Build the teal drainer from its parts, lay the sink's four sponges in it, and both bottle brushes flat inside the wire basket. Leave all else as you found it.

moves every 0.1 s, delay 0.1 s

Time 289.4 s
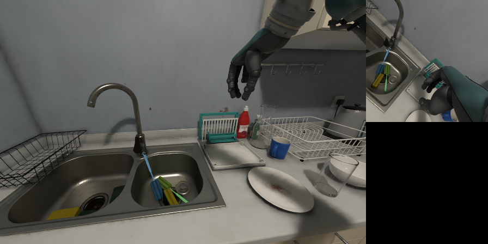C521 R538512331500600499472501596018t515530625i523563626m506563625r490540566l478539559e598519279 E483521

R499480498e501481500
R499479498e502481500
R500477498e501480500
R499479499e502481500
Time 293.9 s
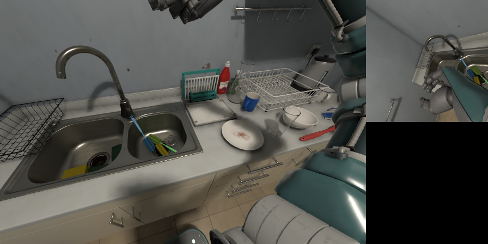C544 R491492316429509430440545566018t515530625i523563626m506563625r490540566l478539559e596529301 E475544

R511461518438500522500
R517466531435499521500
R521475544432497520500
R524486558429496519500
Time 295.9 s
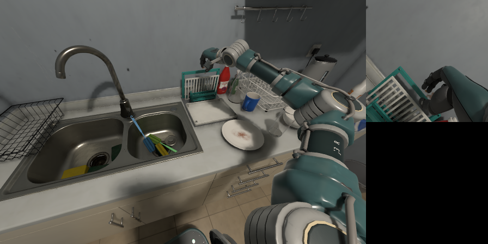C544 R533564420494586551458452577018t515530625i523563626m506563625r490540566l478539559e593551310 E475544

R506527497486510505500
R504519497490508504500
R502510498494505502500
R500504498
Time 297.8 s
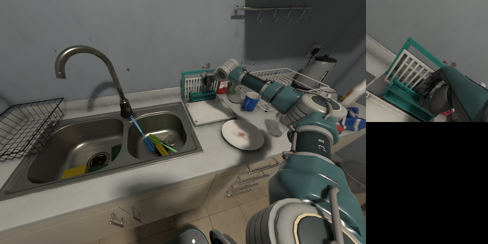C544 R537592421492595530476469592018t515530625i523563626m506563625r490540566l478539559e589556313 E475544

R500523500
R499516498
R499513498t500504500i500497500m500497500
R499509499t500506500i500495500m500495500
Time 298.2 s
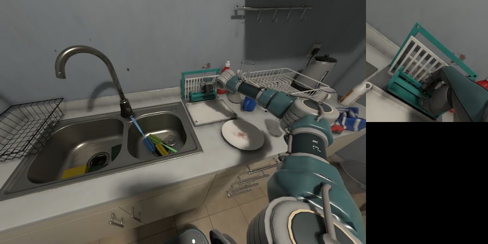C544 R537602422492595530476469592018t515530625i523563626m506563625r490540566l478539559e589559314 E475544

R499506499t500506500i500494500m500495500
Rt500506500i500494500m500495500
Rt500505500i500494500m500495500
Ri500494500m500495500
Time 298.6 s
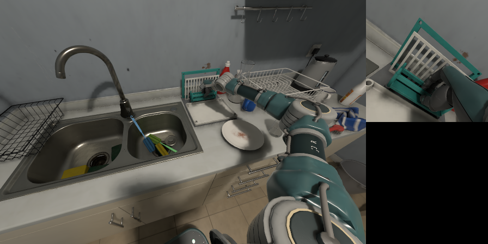C544 R537605423492595530476469592005t515537625i524557626m506557626r490540566l478539559e588560314 E475544

Rt500504499i500497499m500499499
Rt501510496i499496497m500497497r500500498l501500499
Rt501516494i498494497m500495497r500500497l501500497
Rt501516494i498493497m500494497
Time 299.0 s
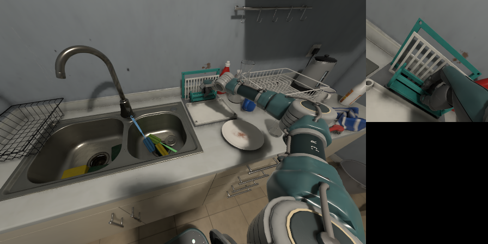C544 R537605423493595530476469592003t515538625i524555626m506556625r490540565l479539559e588560314 E475544

Ri498492497r500500497l501500497
Rt501514495r500500497
R500494498l500500498
R500489498r500500497l500500498
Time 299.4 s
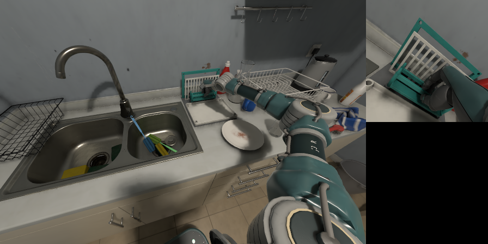C544 R537605422493595530476469592002t515539624i523555626m507556625r491540561l479539555e588560314 E475544

R499484499
R499483499r500501497l500501498
R499482498
R499482496
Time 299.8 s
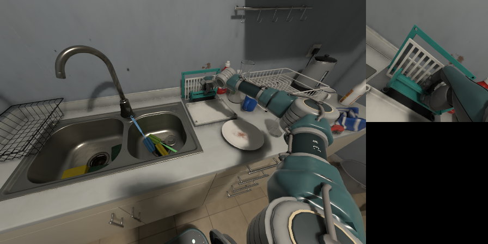C544 R537599423493595530476469592002t515539624i523555625m507555625r491541558l479540553e588559314 E475544

R498482488499496500500r499501499l500501499
R496484481499491500500
R495489480499486500500
R492495484498483499500t502514495r500501499l500501499
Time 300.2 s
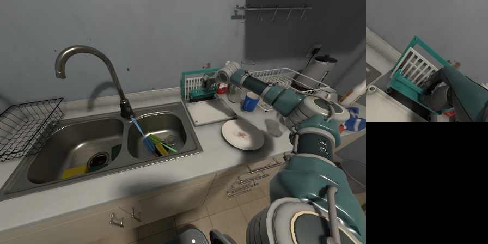C544 R536592418490595528469470590002t515539624i523555625m507555625r490542557l478541552e591557312 E475544

R491499487498482499500
R490500487498481499500
R491500487498481499500
R491498487499481499500e497499503
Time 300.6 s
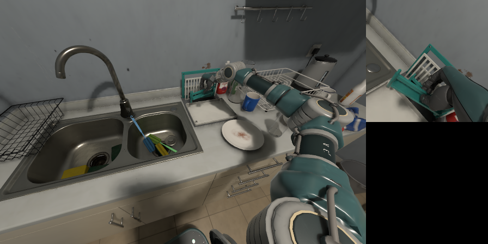C544 R532592412485596522446473580002t515539624i523555625m507555625r490542556l478542551e592557311 E475544

R491499487499482498500
R491498487499482498500
R490499487498481499500
R490499487499481499500
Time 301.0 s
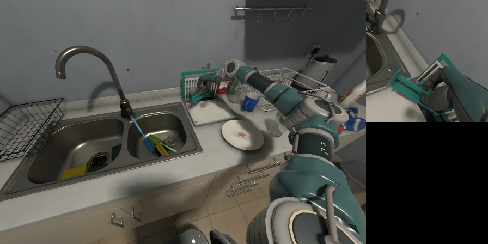C544 R528592408482597516426476563002t515539624i523555625m507555625r490542556l478542551e591558312 E475544

R490500487499481498500
R491499487499482498500
R490499487499482498500
R491499486499482498500
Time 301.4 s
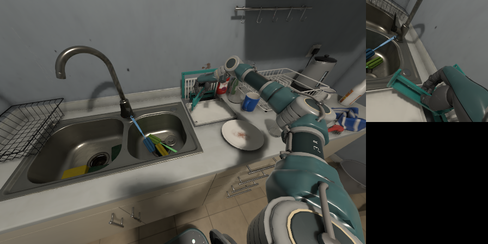C544 R524592403480598509412478542002t515539624i523555625m507555625r490542556l478542551e587559315 E475544

R490499486499481498500
R490499487500481498500
R490499487500482498500
R490499487500482498500
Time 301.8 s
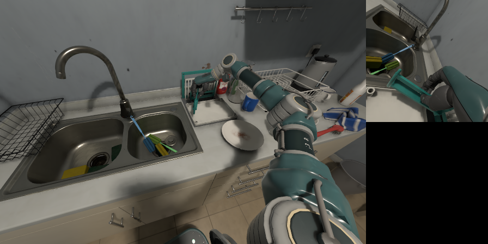C544 R520592397481598503403481516002t515539624i523555625m507555625r490542556l478542551e582560319 E475544

R491499487500482498500e482495512
R490500487500482497500
R491502487500482497500
R491505488500483498500
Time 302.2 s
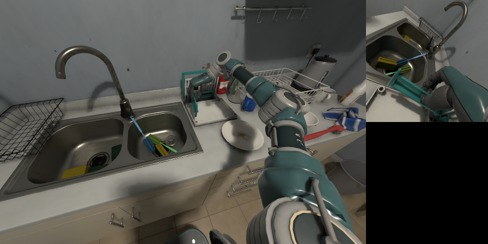C544 R517592392484599499402484491002t515539624i523555625m507555625r490542556l478542551e576558323 E475544

R494508491500488499500
R496509494500493499500
R499507497
R499502498
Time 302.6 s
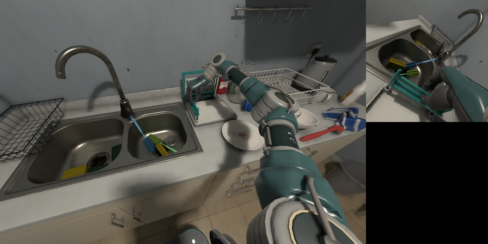C544 R515596390486599496404486475002t515539624i523555625m507555625r490542556l478542551e571559325 E475544

hold
hold
hold
R499501499500500501500
R499504499500501502500
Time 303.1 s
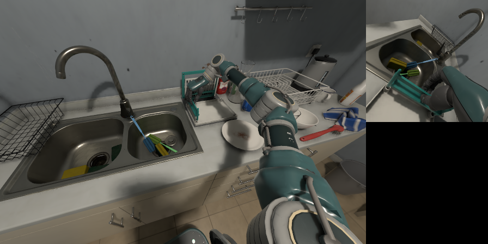C544 R515596390487599496404486475002t515539624i523555625m507555625r490542556l478542551e571560325 E475544

R499505499
R499505499
R499505499
R499505498
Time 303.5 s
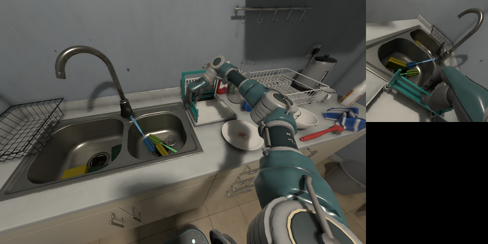C544 R514598390485599496404484476002t515539624i523555625m507555625r490542556l478542551e571561325 E475544

R500505498
R500505498
R500505498
R499507498r500501499
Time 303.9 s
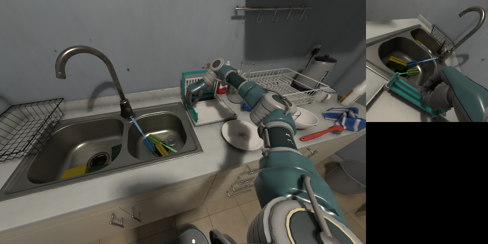C544 R514600390485599496404484476000t516544623i523553625m506553624r490542556l478542551e571562325 E475544

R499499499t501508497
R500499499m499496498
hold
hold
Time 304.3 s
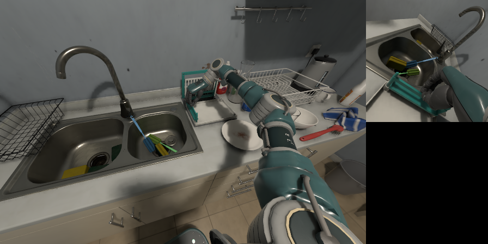C544 R514600390485599496404484476000t515545622i523553625m506553624r490543556l478542551e570562325 E475544

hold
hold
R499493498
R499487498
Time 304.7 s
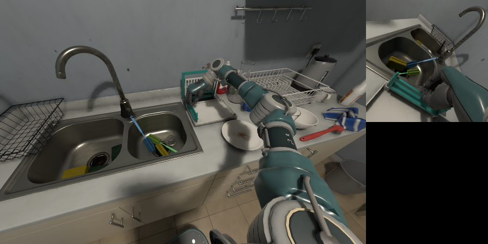C544 R514600390485599496404484476000t515545622i523553625m506552623r490543555l478542551e571562325 E475544

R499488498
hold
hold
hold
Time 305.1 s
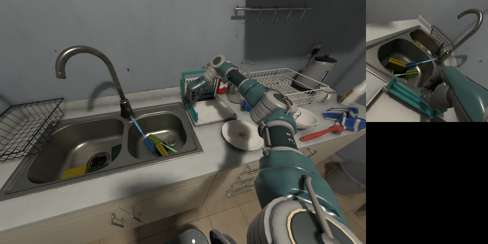C544 R514597390485599496404484476000t515545622i523553625m506552623r490543555l478542551e571561325 E475544

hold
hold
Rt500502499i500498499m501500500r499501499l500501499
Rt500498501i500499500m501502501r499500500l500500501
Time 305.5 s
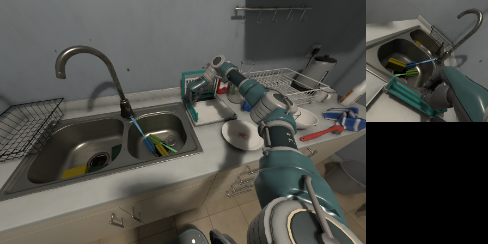C544 R514597390485599496404484476000t515545622i523553625m506552623r490543555l478542551e571561325 E475544

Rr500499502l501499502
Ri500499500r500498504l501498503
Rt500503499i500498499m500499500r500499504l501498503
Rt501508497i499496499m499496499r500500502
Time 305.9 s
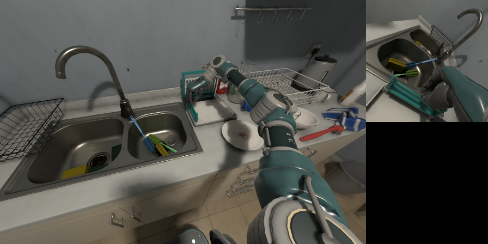C544 R514597390485599496404484476000t515542624i523553625m507554624r490542557l478541552e571561325 E475544

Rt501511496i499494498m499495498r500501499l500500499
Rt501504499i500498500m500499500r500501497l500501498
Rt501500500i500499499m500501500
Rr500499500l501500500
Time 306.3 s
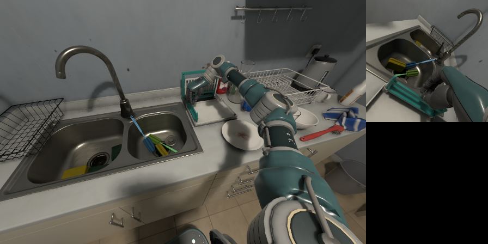C544 R514597390485599496404484476000t515544623i524552625m506553624r490542557l478541552e571561325 E475544

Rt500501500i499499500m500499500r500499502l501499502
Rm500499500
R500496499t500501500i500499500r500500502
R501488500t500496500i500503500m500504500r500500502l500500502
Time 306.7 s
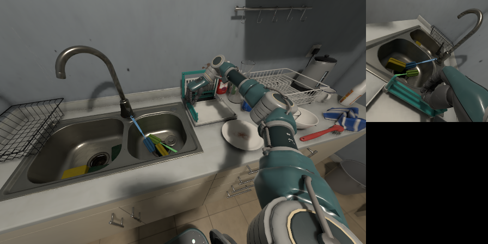C544 R514597390485599496404484476000t515543624i523553625m506553625r490541559l479540554e571561325 E475544

R502482503500502500500t500490501i501508500m500508501r500499505l501498503
R505483507500508501500t500488501i500510500m500510501r500499505l501498503
R507488510500514503500r500499505l500499503
R509494511500517504500r500500502
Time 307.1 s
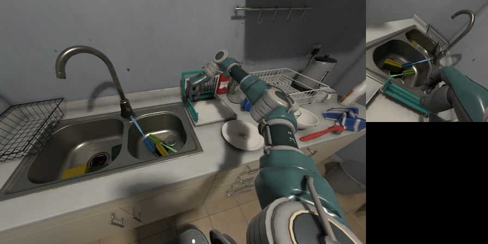C544 R516591393483599497403483484014t515533625i524561625m506562625r490540564l479538557e570559325 E475544

R509497511500518503500r500500501
R509498512500519503500l500501501
R508497512500519504500
R508498511501518504500
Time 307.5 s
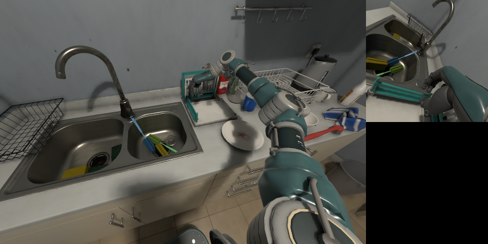C544 R520590398478598502403478509018t515530625i523563625m506564625r490540566l478539559e576560322 E475544

R508499511501518503500e514500492
R508498511501518503500e514498491
R508498511502518503500
R508498511502518503500
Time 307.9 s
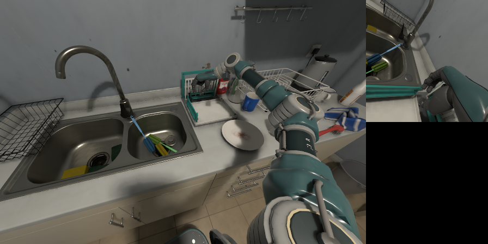C544 R523589403475597508409474531018t515530625i523563625m506564625r490540566l478539559e583560318 E475544

R508498512502519503500
R507498512502519503500
R507498511502518503500
R508499511502518503500
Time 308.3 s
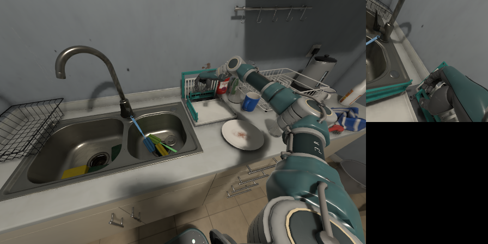C544 R526589409475595517421469553018t515530625i523563625m506564625r490540566l478539559e588560314 E475544

R508499511503518503500
R507498511503519502500
R507498511503519502500
R506498512503518502500
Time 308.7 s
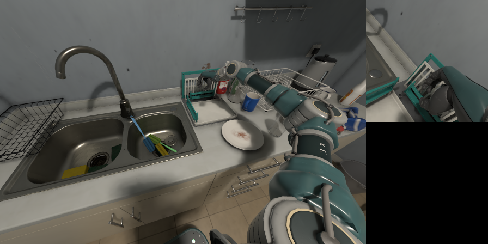C544 R530589416477593528442464573018t515530625i523563625m506564625r490540566l478539559e591559312 E475544

R507498512503518502500
R507498511503518502500
R507499511504518501500e498497502
R507503512503518501500e495498504
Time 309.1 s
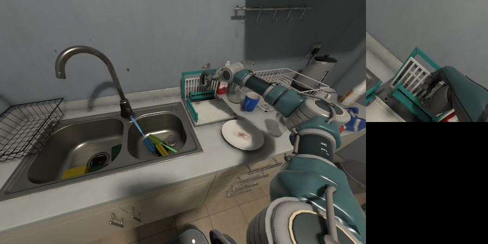C544 R534588421483591537463459584018t515530625i523563625m506564625r490540566l478539559e592558311 E475544

R505505510503515501500
R503503505
R500500500501503500500
R500498499
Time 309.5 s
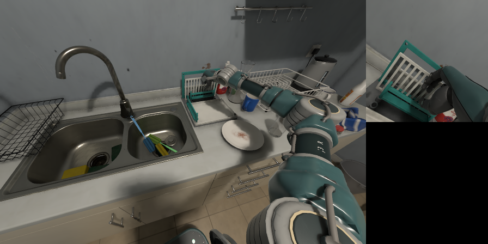C544 R536590425489590542477456587018t515530625i523563625m506564625r490540566l478539559e590558312 E475544

hold
R499505501
R497517506
R496526509
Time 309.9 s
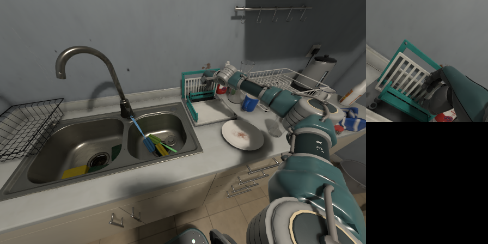C544 R536591426489590542478456587018t515530625i523563625m506564625r490540566l478539559e590558313 E475544

R497525506
R499520500
R501516498
R500513499t500505500i500496500m500495500
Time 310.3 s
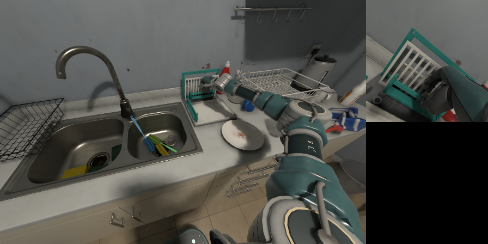C544 R535601429489590543478456587018t515530625i523563625m506563625r490540566l478539559e587562315 E475544

R500509499t500506500i500495500
R500506499t500506500i500495500m500495500
Rt500505500i500495500m500495500
Rt500505500i500495500m500495500
